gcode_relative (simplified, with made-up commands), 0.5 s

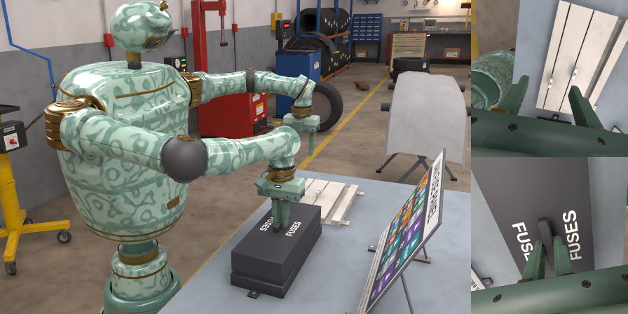R 473 16 105, 0 -1 -100, -100 0 0, 14. L 400 397 173, 0 1 -100, 100 1 0, 60. Base. Camera 819 -911 618, -43 84 -32, 90 45 -3

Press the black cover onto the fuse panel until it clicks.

T1 G91 G1 X0.2 Y0.3 Z-16.2 A0.0 B0.0 C0.0 S0.0
